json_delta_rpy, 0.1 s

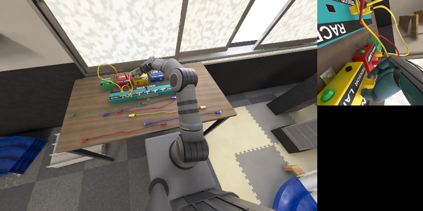R 650 174 56, 50 6 -87, 3 100 8, 13, tips 8 23 104, 12 61 105, 6 37 57. Base. Camera 7 144 626, 52 -11 -85, -21 -98 0

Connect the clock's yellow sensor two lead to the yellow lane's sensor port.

{"arm": {"grip": 0.20, "thumb": {"thumb_x": 1.4, "thumb_y": -1.0, "thumb_z": 0.0}, "index": {"index_x": 0.0, "index_y": -1.5, "index_z": -0.5}}}
